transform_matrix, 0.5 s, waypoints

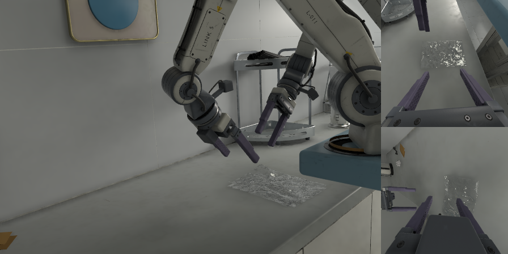R 597 38 130, 5 66 -75, -4 -75 -67, 62. L 545 222 130, -3 -66 -75, -100 4 0, 80. Camera 8 885 379, 71 -67 -20, -70 -71 -7
right matrix: 0.998 -0.045 0.052 0.597 -0.068 -0.745 0.663 0.038 0.009 -0.665 -0.746 0.130; gripper: 0.062
left matrix: -0.030 -0.999 -0.033 0.545 -0.746 0.044 -0.664 0.222 0.665 0.005 -0.747 0.130; gripper: 0.080

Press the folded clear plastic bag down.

right matrix: 0.998 -0.048 0.040 0.560 -0.063 -0.765 0.640 -0.046 -0.001 -0.642 -0.767 0.150; gripper: 0.064
left matrix: -0.030 -0.999 -0.032 0.545 -0.747 0.044 -0.663 0.222 0.664 0.004 -0.748 0.130
